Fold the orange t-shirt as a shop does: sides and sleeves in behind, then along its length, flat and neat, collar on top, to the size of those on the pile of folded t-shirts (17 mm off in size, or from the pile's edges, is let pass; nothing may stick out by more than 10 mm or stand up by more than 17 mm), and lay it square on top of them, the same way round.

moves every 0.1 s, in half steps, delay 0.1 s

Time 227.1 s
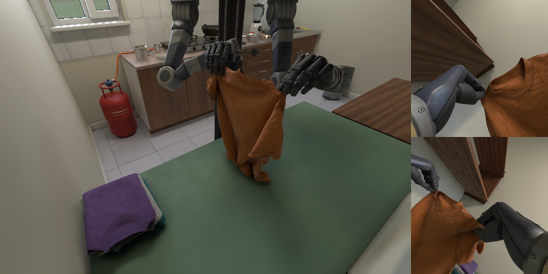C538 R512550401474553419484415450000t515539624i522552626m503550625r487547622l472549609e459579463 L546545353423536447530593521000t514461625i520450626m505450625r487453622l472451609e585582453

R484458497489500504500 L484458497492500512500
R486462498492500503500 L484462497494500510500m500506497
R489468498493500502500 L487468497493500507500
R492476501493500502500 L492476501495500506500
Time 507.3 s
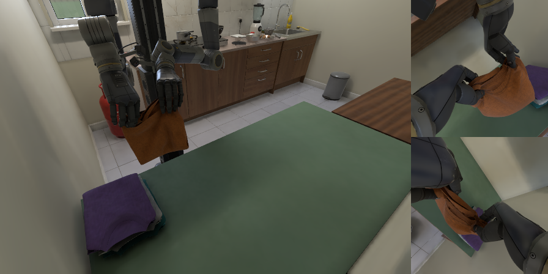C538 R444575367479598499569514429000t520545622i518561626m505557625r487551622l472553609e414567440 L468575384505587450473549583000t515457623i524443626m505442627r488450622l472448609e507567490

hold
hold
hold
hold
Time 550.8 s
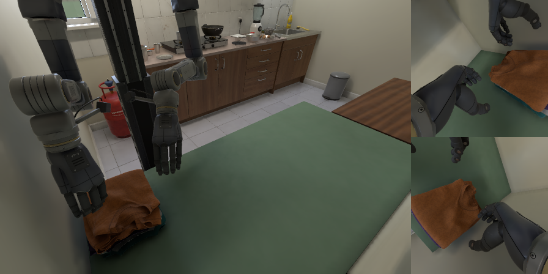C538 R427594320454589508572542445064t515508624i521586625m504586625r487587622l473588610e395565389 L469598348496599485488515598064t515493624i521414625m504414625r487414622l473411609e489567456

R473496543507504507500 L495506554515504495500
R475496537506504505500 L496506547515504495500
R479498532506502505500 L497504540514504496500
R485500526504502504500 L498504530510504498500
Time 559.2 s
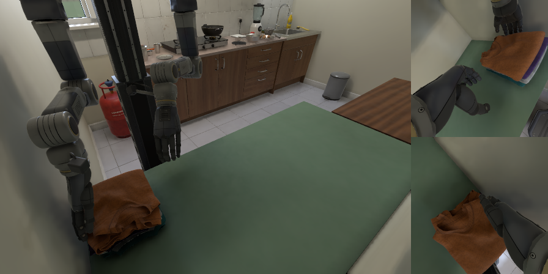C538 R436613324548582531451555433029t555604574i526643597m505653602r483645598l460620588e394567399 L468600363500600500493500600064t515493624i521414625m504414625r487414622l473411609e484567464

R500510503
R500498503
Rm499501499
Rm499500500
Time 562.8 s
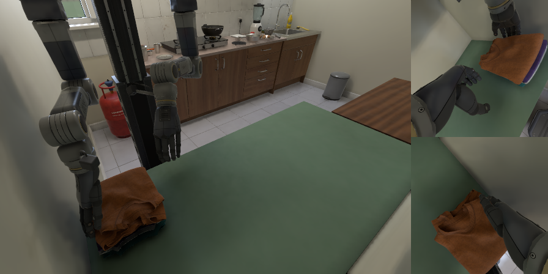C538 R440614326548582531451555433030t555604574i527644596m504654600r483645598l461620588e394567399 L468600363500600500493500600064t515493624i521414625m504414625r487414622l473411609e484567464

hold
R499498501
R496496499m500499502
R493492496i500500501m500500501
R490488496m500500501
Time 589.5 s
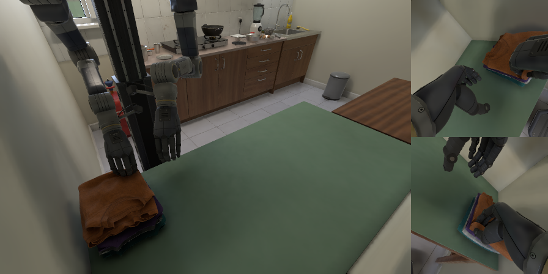C538 R436618360504599485555485418006t516539623i521559625m505559624r487557622l472558610e377550450 L468600363500600500493500600064t515493624i521414625m504414625r487414622l473411609e484567464

R499496504500498500500
R498498506
R496498507500496500500i499492497
R496498507
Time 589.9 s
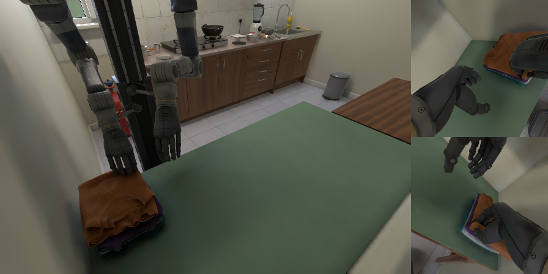C538 R436618360504599485556485418005t516539623i521559625m505559624r487556622l472558610e376550451 L468600363500600500493500600064t515493624i521414625m504414625r487414622l473411609e484567464

R495500509500496500500
R496500510
R496498510500498500500
R496498510500498500500
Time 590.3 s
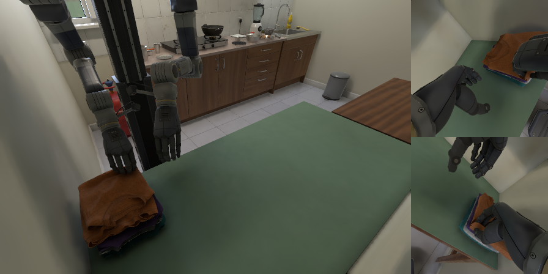C538 R435618362505599485558485420005t516539623i521559625m505559624r487556622l472558610e373549451 L468600363500600500493500600064t515493624i521414625m504414625r487414622l473411609e484567464

hold
R499500504
hold
hold
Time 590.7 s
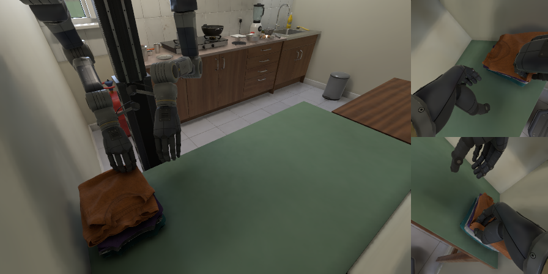C538 R435617363505599485559485421005t516539623i521559625m505559624r487556622l472558610e372548451 L468600363500600500493500600064t515493624i521414625m504414625r487414622l473411609e484567464

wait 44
R499500504
hold
R498500506
R498500509
R499500510
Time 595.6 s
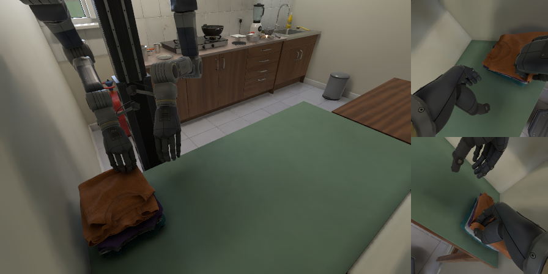C538 R434618363505599485559485421005t516539623i521559625m505559624r487557622l472558610e372548451 L468600363500600500493500600064t515493624i521414625m504414625r487414622l473411609e484567464

R499500510
R498500509
R498500509
R499500510
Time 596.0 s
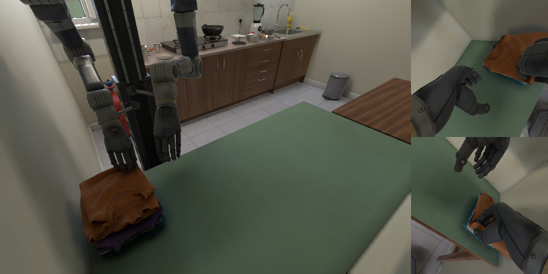C538 R434618365505599485559485421005t516539623i521559625m505559624r487557622l472558610e372547453 L468600363500600500493500600064t515493624i521414625m504414625r487414622l473411609e484567464

hold
R500500506
R499500504
R499500504
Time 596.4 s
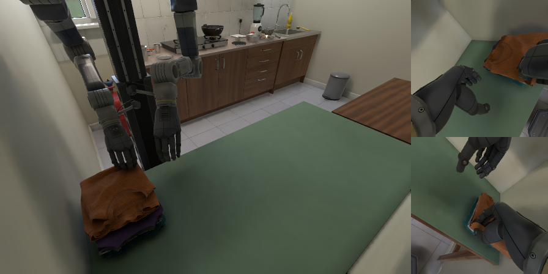C538 R434618366505599485559485421005t516539623i521559625m505559624r487556622l472558610e373546454 L468600363500600500493500600064t515493624i521414625m504414625r487414622l473411609e484567464

hold
hold
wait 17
R497500503499498499500t500506498i500496499m499500500r500502499l500502500
R496502504t499496501i500502500m500503501r500506499l500507500
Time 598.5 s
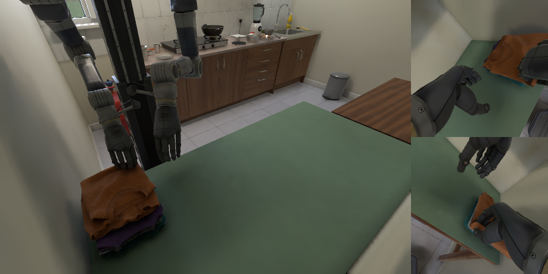C538 R434618367505599485559485421005t516539623i521559625m505559624r487557622l472558610e373546454 L468600363500600500493500600064t515493624i521414625m504414625r487414622l473411609e484567464

R496502507t499490502i500505501m500505501r500508500l500509500
R496502507t499487501i500508500m500508500r500509500l500510500
R495502506499500499500t500492501i500505500m500504500r500504500l500504500
R495502506t500492500i500507500m500506500r500507500l500506500
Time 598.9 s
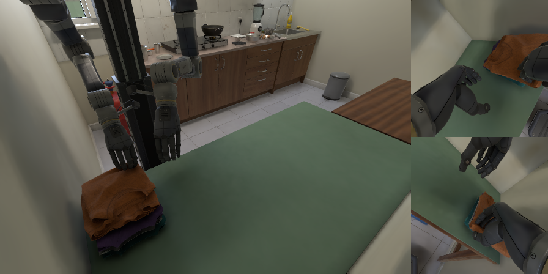C538 R433619368506599484560484421023t515528624i521566625m504566625r487566622l472568610e371545454 L468600363500600500493500600064t515493624i521414625m504414625r487414622l473411609e484567464

R496502507t500497500i500503500m500503500r500504500
R496502507499500499500t500494500i500506500m500506500r500507500l500507499
R495500506t500497500i500503500m500503500r500503500l500504499
R495500506t500494500i500506500m500506500r500506500l500506500
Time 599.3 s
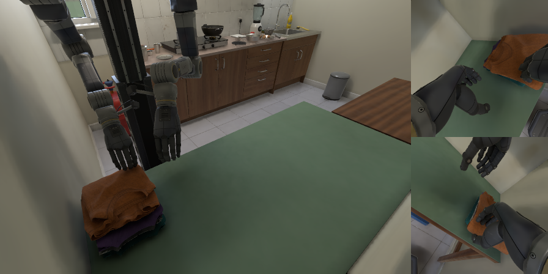C538 R433619369507598483559483421035t515522624i521572625m504572625r487573622l472574609e370544455 L468600363500600500493500600064t515493624i521414625m504414625r487414622l473411609e484567464

R496500507499500499500t500497500i500503500m500503500r500503500l500503500
R496502507t500494500i500506500m500506500r500506500l500505500
R495502506
R495496506
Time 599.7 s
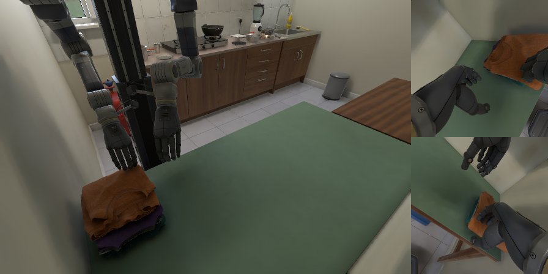C538 R432619370507598483559482422046t515517624i521578625m504577625r487578622l472580609e370543456 L468600363500600500493500600064t515493624i521414625m504414625r487414622l473411609e484567464

R496488504501502501500
R497482503
R499476501t500499500i500501500m500501500r500501500l501502500
R497470503501498501500
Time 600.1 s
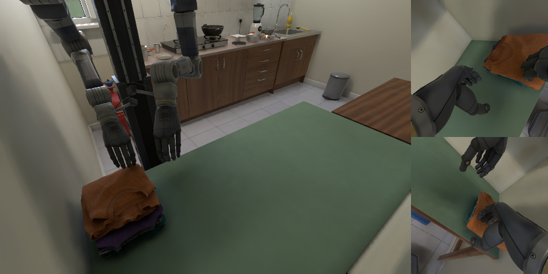C538 R431617371506598483559483421050t515515624i521579625m504579625r487580622l472582609e370541457 L468600363500600500493500600064t515493624i521414625m504414625r487414622l473411609e484567464

R496466502503498503500l500501500
R494478500
hold
hold
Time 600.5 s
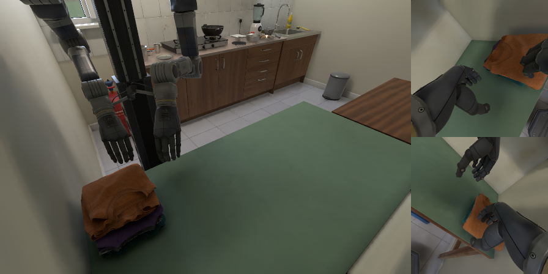C538 R430611371505599485560485421051t515514624i521580625m504580625r487581622l472583609e368540458 L468600363500600500493500600064t515493624i521414625m504414625r487414622l473411609e484567464

hold
hold
hold
R500500500
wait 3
Lt505498501i500497500m500499500
Lt532480499i501484498m500488501r500495500l500499500
Lt552456486i503461487m500472501r499483500l497492497
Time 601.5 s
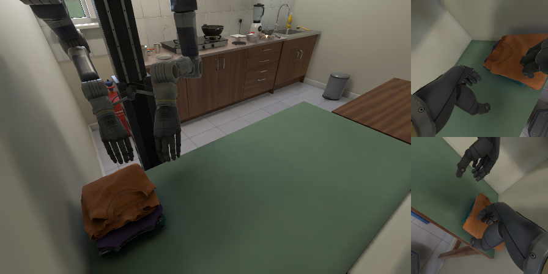C538 R430611371505599485560485421051t515514624i521580625m504580625r487581622l472583609e368540458 L468600363500600500493500600064t519491625i521412625m504413625r487413622l473411609e484567464

Lt548435468i504455478m500452490r497465493l493484492
Lt516429455i504467479m500453481r496453480l489471480
Lt487444462i502484487m501466479r496462476l490473479
Lt482469479i501491491l494483485
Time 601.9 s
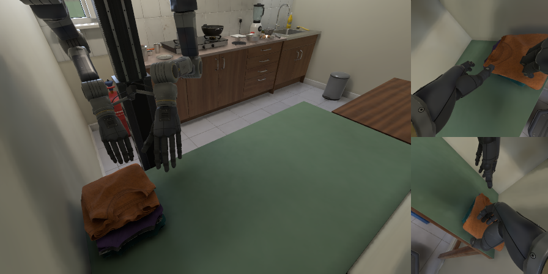C538 R430611371505599485560485421051t515514624i521580625m504580625r487581622l472583609e368540458 L468600363500600500493500600040t573416587i526364604m504358613r484368610l464390598e484567464

Lt490488491m500493492
Lt495497499r500498498l499499498
R499496499t500499500 Lm500498498
R493492493501502501500 L500500500497504500500
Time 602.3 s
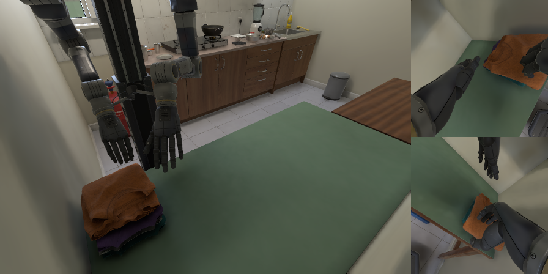C538 R430611371505599485560485421051t515514624i521580625m504580625r487581622l472583609e368540458 L468600363500600500493500600028t557396573i526357597m504347602r482355597l461381590e484567464

R485484487502504504500i500501500m500501500r500501500l500501500 L501502499497508500500l499495494
R478476480503504505500 L503502497494510500500l499495494
R473470473506504508500t500498500i500502500m500502500r500501500 L504502496493512499500
R468468469508504509500i500501500 L503506497493514499500
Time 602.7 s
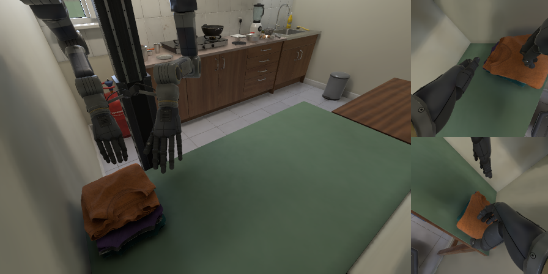C538 R426607367502599487558489419053t515513624i521581625m504581625r487581622l472584609e367541457 L468601363500600497499503600029t555396574i526357597m504346602r482355597l460380589e483567465

R468468469506504511500i500501500r500502500l500501500e506520484 L500508497492516501500
R470472471506504511500i500501500 L496508499489520501500
R473476473506504508500t501499500m500501500l500501500 L491510498487520502500
R476478473506504508500i500501500 L483514495488522505500
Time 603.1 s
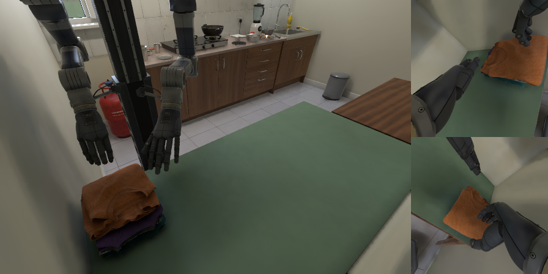C538 R419601360494600493556497417056t515512624i521582625m504582625r487583622l472585609e367545452 L468603361499599490513511599029t555396574i526357597m504346602r483355597l460380589e480567468

R476480473505502510500t500499500i500501500m500501500l501501500 L473516492486524504500
R477480474506502508500t500499500 L467518486486522504500
R479484479506502508500t500499500i500501500m500501500r500501500l500501500 L461518484486522504500
R483486483506502508500t500499500 L456518483486524504500
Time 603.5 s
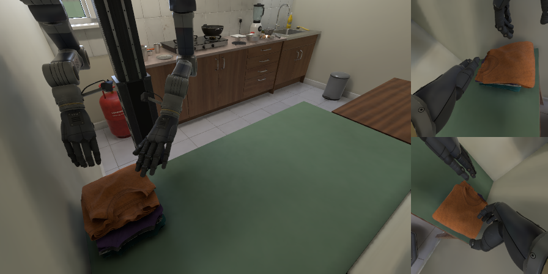C538 R414597355488599498554505416057t515511624i521583625m504583625r487583622l473586609e370551447 L461606358493598480529521593029t555396574i526357597m504346602r483355597l460380589e479567469

R488488487503502508500t500499500i500501500m500501500 L456518483488524505500
R491488492503502505500 L461518484488524505500
R493490496504502504500 L461518484489524506500
R494490498 L461518481491524508500
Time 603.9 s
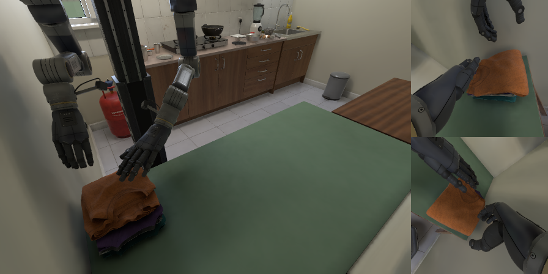C538 R411594352483599501553510416059t515510624i521584625m504584625r487584622l472586609e372555442 L452611354485595473545530584029t555396574i526357597m504346602r483355597l460380589e482567466

R496492499 L461516481491524508500
R496492502501502501500 L458516481491524508500
R496492502 L458518481491524508500
R496492502501500501500 L458518479491526508500
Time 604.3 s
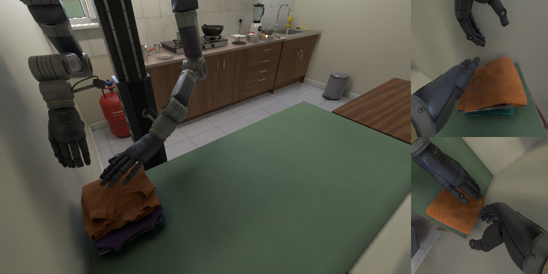C538 R410592352482598503552512415059t515510624i521584625m504584625r487584622l472586609e374556440 L442615349475592471558538572029t555396574i526357597m504346602r483355597l460380589e488567457

R497494503501500501500 L460516478492524506500
R497496503 L463514481492520506500
R496498504 L469510486493514505500
R496500507501502501500 L478504491495510503500
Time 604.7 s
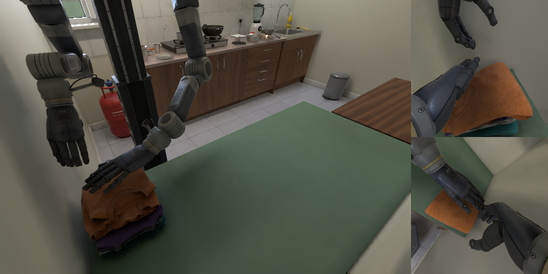C538 R409591352481598504552513415059t515510624i521584625m504584625r487584622l472586609e374557439 L434619344466589471567545559029t555396574i526357597m504346602r483355597l460380589e493564444

L487502497497506503500
R500498503 L494500500
hold
hold
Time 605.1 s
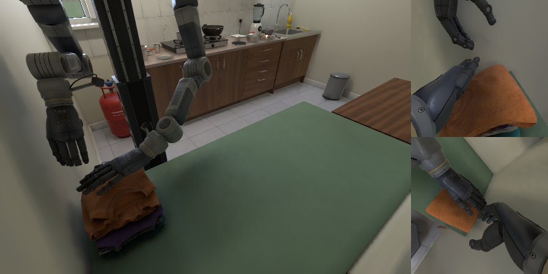C538 R409591352481598505551514415059t515510624i521584625m504584625r487584622l472586609e374557439 L431619343464588470568547556029t555396574i526357597m504346602r483355597l460380589e492563440

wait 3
L500500503
L500502503
hold
L499502501
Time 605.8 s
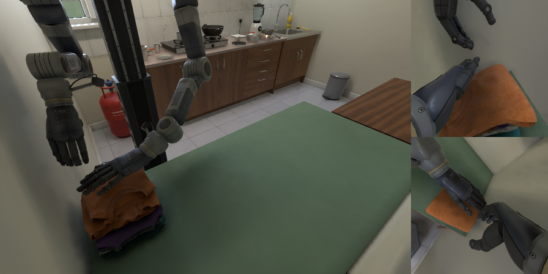C538 R409591352481598505551514415059t515510624i521584625m504584625r487584622l472586609e374557439 L431620343464588470568547556029t555396574i526357597m504346602r483355597l460380589e492563440

Re501510499 L500504500e505506497
L501504501e507508498
L501504501e503508500
L500504503e500506500
